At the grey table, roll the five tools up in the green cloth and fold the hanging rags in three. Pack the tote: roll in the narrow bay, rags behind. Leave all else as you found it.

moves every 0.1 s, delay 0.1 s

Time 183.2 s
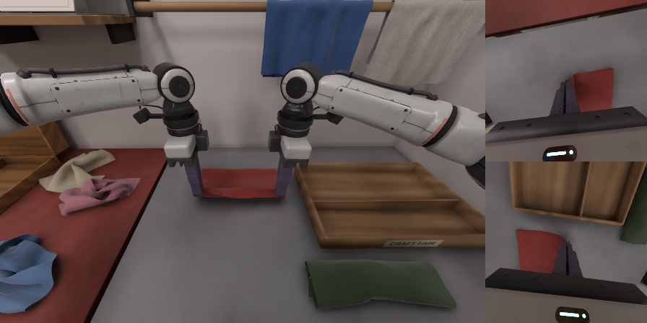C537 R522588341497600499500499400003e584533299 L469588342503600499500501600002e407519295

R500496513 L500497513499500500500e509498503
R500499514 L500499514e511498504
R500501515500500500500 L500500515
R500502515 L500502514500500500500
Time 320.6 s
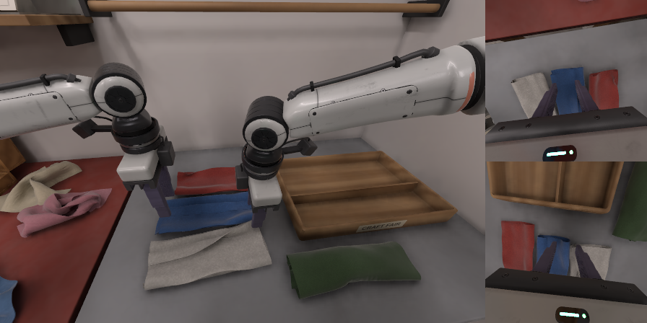C537 R505594328498598518513519403049e574503294 L453585328499600508487492599045e389525286

R499499507501500500500
R499498505
R499498504501500500500
R500499503
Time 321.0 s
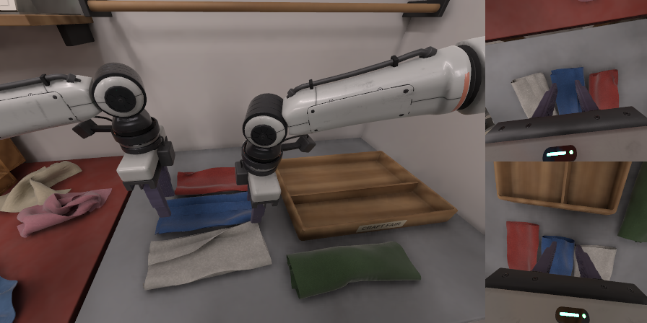C537 R504594331497598520513520403049e573504295 L453585328499600508487492599045e389525286

R500499502
hold
hold
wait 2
R500500497500500500495 L496498500501500500500
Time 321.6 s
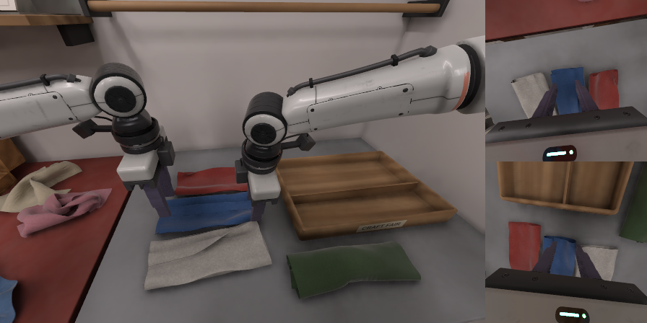C537 R504593332497598520513521403049e573504295 L453585328499600508487492599045e389525286

R500499494499500500500 L491496501
R499498492498500500493 L486494502502500499500
R499498490497500499500 L483493502502500499500e486497487
R499498488496500499493 L482493501502500499500e487497487
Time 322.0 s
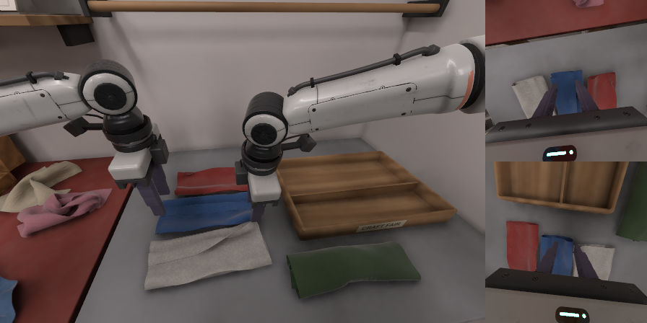C537 R504593330497598519513519403042e574504294 L450584328499599510487490599045e386525283

R498499488496500500500 L482493501502500499500e487500487
R498502489497500500493 L482493502e489499488
R498503489497500499500 L482494502501500500500
R498504489497500499493e496499501 L481494502502500499500
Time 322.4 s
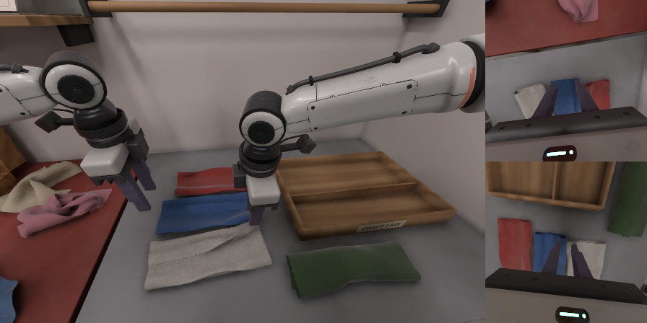C537 R503593324498599513513514402028e573504295 L441580329501599513487487598045e379524276

R497506491497500500500e496500501 L481494501
R496507492497500500493 L482494501501500499500
R495507493497500500500 L482495502501500500500
R493506495498500500495 L481495502501500500500
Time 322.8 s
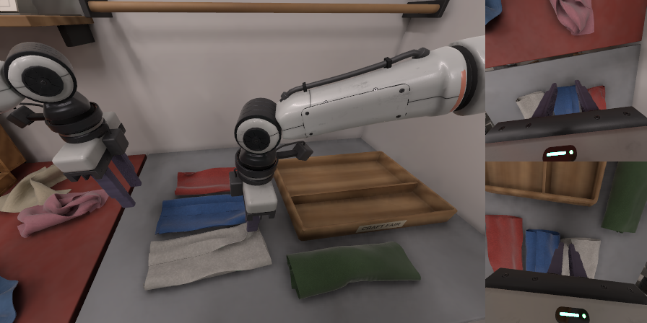C537 R502595320499600509513510401014e571504295 L434578329503599515487485598045e375525272

R493505497 L481495501501500499500
R494503499 L481495501501500499500
R495502499500500500497 L482495501501500499500
R495502499 L483496501
